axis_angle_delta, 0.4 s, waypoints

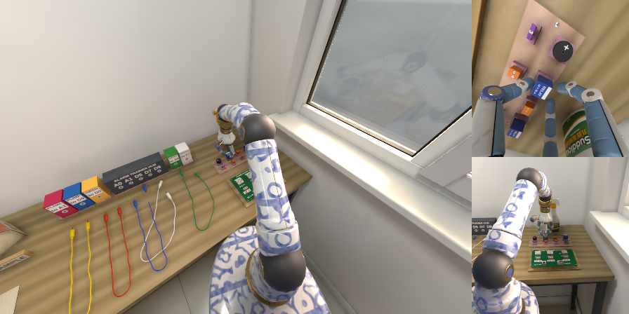R 637 5 911, 0 1 -100, 95 31 1, 37, tips 0 -38 147, 18 10 147, -18 10 147. Camera 17 129 1538, 66 -19 -73, -27 -96 0

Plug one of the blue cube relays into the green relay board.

position: 0.0 0.0 0.0; gripper: 2.6; thumb: 0.0 0.0 0.0; index: -0.8 -0.5 0.0; middle: 0.8 -0.5 0.0
